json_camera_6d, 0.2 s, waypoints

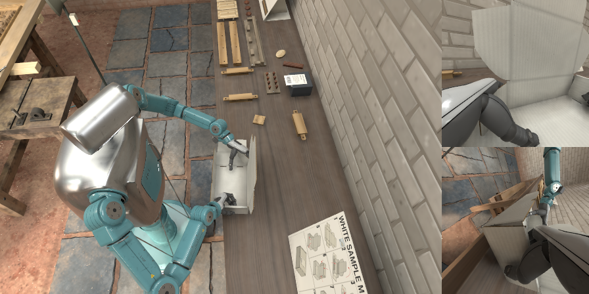R 50 267 1246, 63 49 61, 8 -82 57, 19, tips 13 28 123, 20 61 125, 5 63 123. L 98 98 1367, 5 98 17, -98 2 20, 85, tips 21 3 124, 21 -97 125, 4 -97 125. Base. Camera 2058, -6 -55 -83
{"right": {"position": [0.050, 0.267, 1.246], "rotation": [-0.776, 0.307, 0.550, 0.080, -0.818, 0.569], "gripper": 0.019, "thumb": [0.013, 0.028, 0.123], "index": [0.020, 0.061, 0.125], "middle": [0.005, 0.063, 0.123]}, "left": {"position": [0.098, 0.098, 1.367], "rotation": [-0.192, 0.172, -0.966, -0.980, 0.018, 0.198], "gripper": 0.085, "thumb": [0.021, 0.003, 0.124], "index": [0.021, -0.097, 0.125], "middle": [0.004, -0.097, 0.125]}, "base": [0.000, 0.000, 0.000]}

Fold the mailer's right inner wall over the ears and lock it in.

{"right": {"position": [0.052, 0.273, 1.249], "rotation": [-0.782, 0.307, 0.542, 0.080, -0.813, 0.577], "gripper": 0.002, "thumb": [0.019, 0.052, 0.116], "index": [0.020, 0.042, 0.118], "middle": [0.005, 0.062, 0.123]}, "left": {"position": [0.099, 0.108, 1.382], "rotation": [-0.219, 0.201, -0.955, -0.973, 0.034, 0.230], "gripper": 0.070, "thumb": [-0.009, -0.010, 0.121], "index": [0.022, -0.097, 0.125], "middle": [0.004, -0.097, 0.125]}, "base": [0.000, 0.000, 0.000]}
